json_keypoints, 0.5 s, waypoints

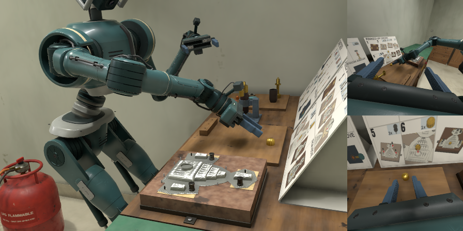R 599 -62 60, 78 15 -61, 19 -98 1, 36. L 338 229 278, 49 -87 -7, -87 -48 -12, 110. Base. Camera 757 -1074 448, -38 87 -31, 93 37 -7
{"right": {"points": [505.8, -79.9, 133.1, 594.0, -34.4, 59.8, 604.7, -89.8, 60.1]}, "left": {"points": [279.0, 333.6, 286.5, 281.5, 198.1, 270.2, 394.4, 260.7, 285.9]}, "base": [0.0, 0.0, 0.000]}

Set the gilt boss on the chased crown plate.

{"right": {"points": [532.0, -73.7, 115.8, 620.1, -28.2, 42.5, 630.9, -83.6, 42.8]}, "left": {"points": [279.0, 333.6, 286.4, 281.5, 198.1, 270.2, 394.4, 260.7, 285.8]}}
